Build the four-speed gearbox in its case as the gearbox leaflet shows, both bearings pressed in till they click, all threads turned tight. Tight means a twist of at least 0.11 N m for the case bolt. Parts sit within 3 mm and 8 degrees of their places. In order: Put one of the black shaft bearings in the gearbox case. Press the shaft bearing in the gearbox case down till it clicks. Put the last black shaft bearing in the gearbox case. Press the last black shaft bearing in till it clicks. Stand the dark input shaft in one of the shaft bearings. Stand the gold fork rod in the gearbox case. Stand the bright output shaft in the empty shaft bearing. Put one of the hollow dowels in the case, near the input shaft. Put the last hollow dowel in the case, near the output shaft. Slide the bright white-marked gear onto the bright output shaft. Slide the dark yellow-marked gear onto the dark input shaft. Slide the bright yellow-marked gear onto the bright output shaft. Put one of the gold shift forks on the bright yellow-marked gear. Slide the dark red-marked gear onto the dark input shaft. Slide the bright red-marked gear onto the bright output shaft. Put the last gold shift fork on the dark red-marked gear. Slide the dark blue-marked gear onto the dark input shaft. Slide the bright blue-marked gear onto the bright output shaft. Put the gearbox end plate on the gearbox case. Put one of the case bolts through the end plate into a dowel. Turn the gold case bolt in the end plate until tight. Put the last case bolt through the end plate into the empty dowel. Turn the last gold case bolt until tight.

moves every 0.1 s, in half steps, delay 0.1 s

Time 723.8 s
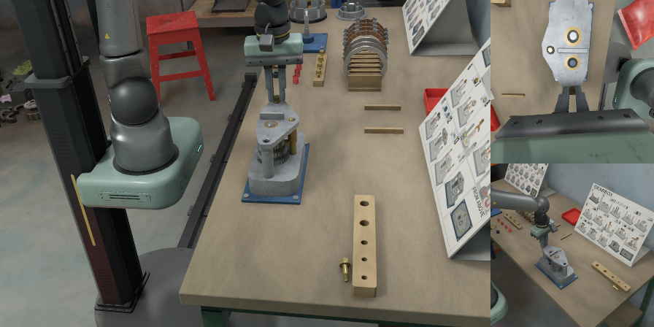C533 R505628503500600500404500528012e428542540

R500502500500608500500
R500502500500606500500
R500502500500594500500e505500507
R500502500500576500500
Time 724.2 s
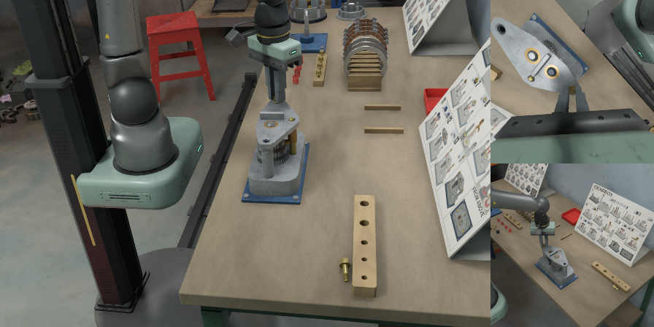C533 R505628503500600500454500589012e428542541

R500502500500544500500
R500502500500514500500
hold
hold
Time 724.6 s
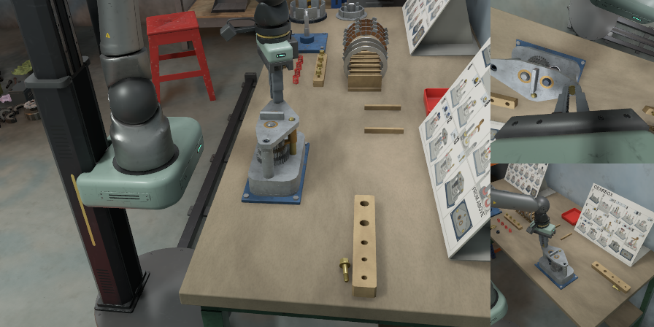C533 R505628503500600500480500598012e429542542

R500502500500500500510
hold
hold
R500500500500498500500
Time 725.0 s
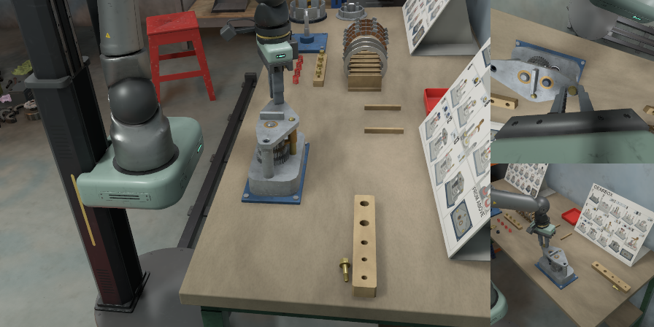C533 R505628503500600500480500598022e429542542

R500498500500478500500
R500498500500442500500
R500500500500412500500
R500502500500398500500
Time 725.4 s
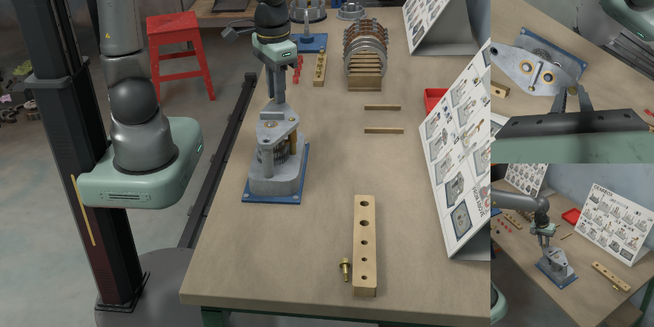C533 R505628503500600500444500583022e428542541

R500500500500392500500
R500500500500390500500
R500500500500392500500
R500500500502392501500
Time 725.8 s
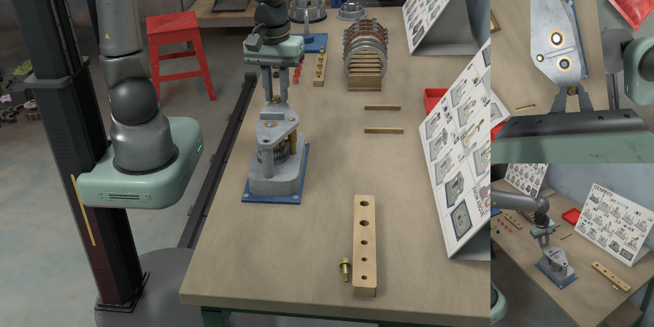C533 R505628503500600500401500514022e428542540

R500500500502392501500
R500500500500392500500
R500500500500390500500
R500500500500390500500
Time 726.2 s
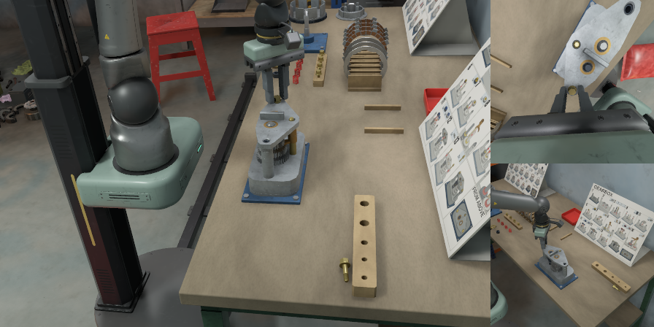C533 R505628503500600500423500436022e427542539

R500500500500392500500
R500500500500392500500
R500500500500392500500
R500500500500392500500
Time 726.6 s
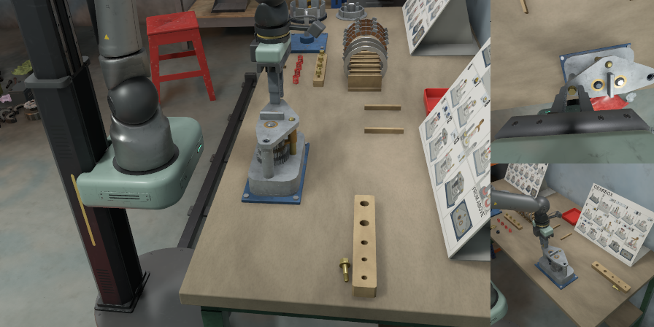C533 R506628503500600500495500400022e427541538

R500500500500390500500
R500500500500390500500e501500505
R500500500500392500500
R498500499500392500500
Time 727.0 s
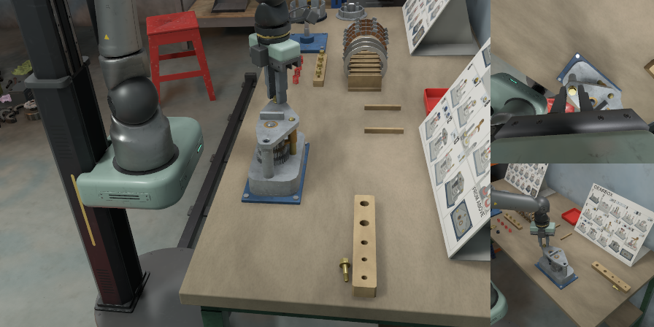C533 R505628503500600500571500430022e427541538

R500500500500390500500
R500500500500390500500
R500500500500392500500
R500500500500392500500
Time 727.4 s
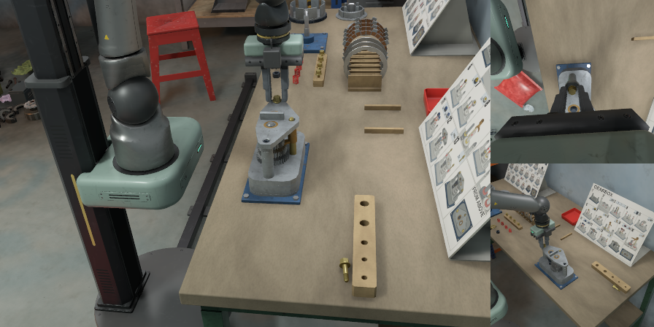C533 R505628503500600500600500506022e427541538

R500500500500400500500
R500500500500414500500
R500500500500440500500
R500500500500474500500
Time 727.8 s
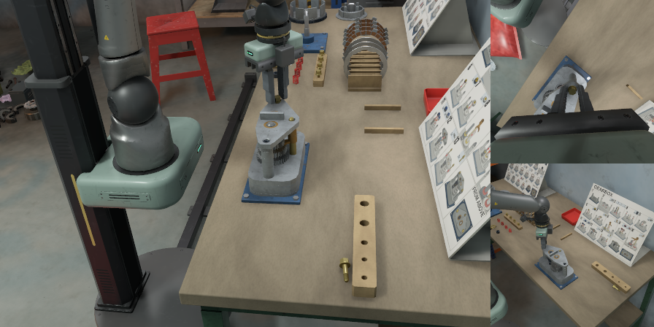C533 R505628503500600500576501564022e427541537

R500500500501494498500
hold
hold
R500500500500500500478
hold
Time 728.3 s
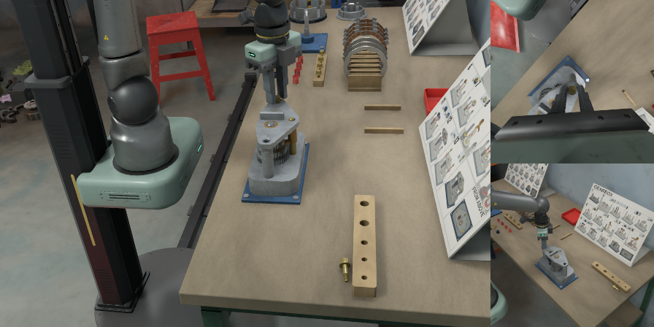C533 R505628503500600500575500567022e427541538

hold
hold
R500500500499506502500
R500500500499540502500
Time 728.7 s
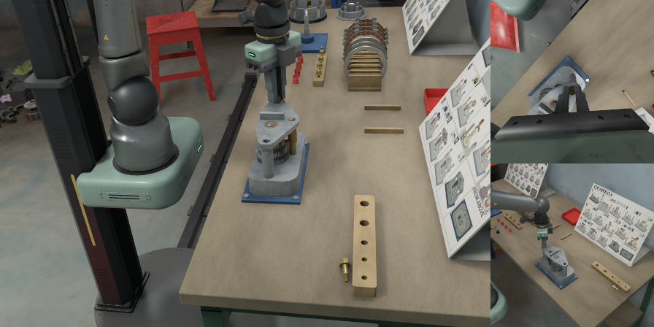C533 R505628503500600500575500566012e427541538

R500500500500576500500
R500500500500596500500
R500500500500604500500
R500500500500608500500
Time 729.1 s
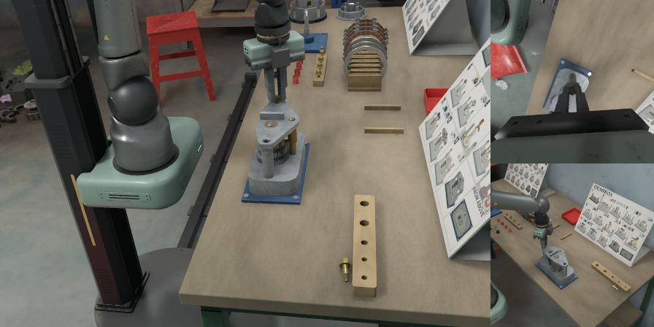C533 R505628503500600500599500513012e427541538

R500500500500610500500
R500500500500610500500
R500500500500608500500e504502509
R500500500500608500500
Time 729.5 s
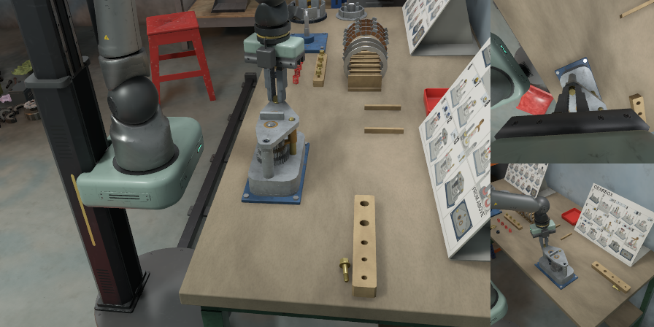C533 R506628503500600500576500435012e427542538

R500500500500610500500
R500500500500608500500
R500500500500610500500
R500500500500610500500
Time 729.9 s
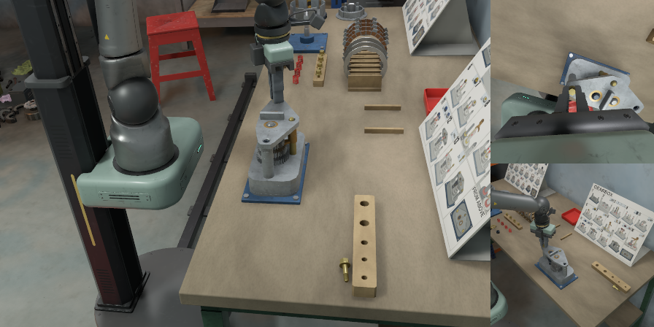C533 R506628503500600500503500400012e427542539

R500500500500608500500
R500500500500608500500
R500500500500608500500
R500500500500608500500
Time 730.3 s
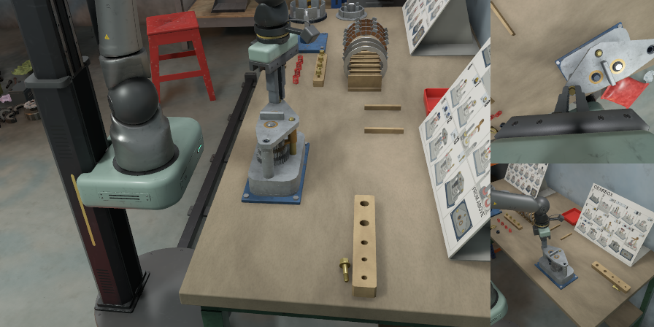C533 R506628503500600500428500431012e427542539

R500500500500610500500
R500502500500610500500
R500502500500608500500
R500502500500608500500e505500507
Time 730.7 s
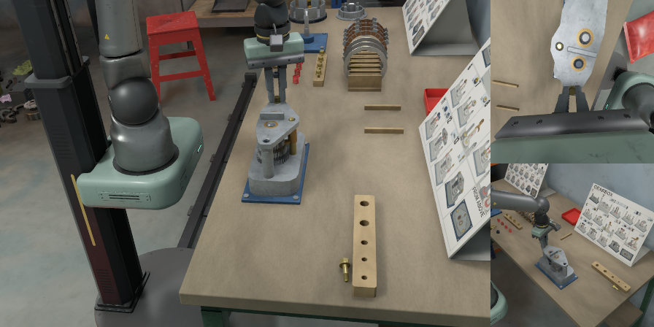C533 R505628503500600500400500507012e427542540

R500502500500610500500
R500502500500610500500
R500502500500606500500
R500502500500594500500
